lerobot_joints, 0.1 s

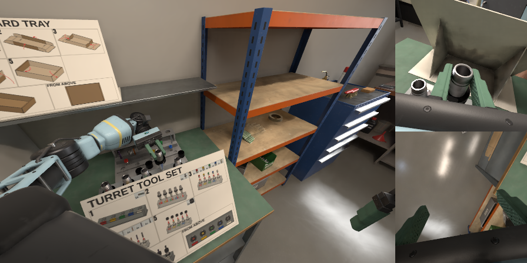R joints 91 62 -56 131 -76 111 -101, 319 -279 303, 0 1 -100, 17 99 1, 110. L joints 74 48 -66 54 -37 113 -107, 443 315 198, -49 -83 -28, -86 51 -1, 29. Torso joints 503. Base. Camera 116 30 604, 76 28 -58, 34 -94 0
{"right_j1.pos": 90.8, "right_j2.pos": 62.5, "right_j3.pos": -55.7, "right_j4.pos": 130.8, "right_j5.pos": -76.4, "right_j6.pos": 111.5, "right_j7.pos": -100.6, "right_grip.pos": 100, "left_j1.pos": 74.3, "left_j2.pos": 47.8, "left_j3.pos": -66.4, "left_j4.pos": 54.4, "left_j5.pos": -37.3, "left_j6.pos": 112.9, "left_j7.pos": -106.6, "left_grip.pos": 26, "t1.pos": 502.7, "forward.pos": 0.0, "left.pos": 0.0, "turn_left.pos": 0.0}

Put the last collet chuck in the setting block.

{"right_j1.pos": 90.8, "right_j2.pos": 62.6, "right_j3.pos": -55.7, "right_j4.pos": 130.8, "right_j5.pos": -76.4, "right_j6.pos": 111.4, "right_j7.pos": -100.7, "right_grip.pos": 100, "left_j1.pos": 72.0, "left_j2.pos": 45.3, "left_j3.pos": -66.8, "left_j4.pos": 49.9, "left_j5.pos": -39.5, "left_j6.pos": 113.4, "left_j7.pos": -111.1, "left_grip.pos": 0, "t1.pos": 502.7, "forward.pos": 0.0, "left.pos": -0.2, "turn_left.pos": 0.0}
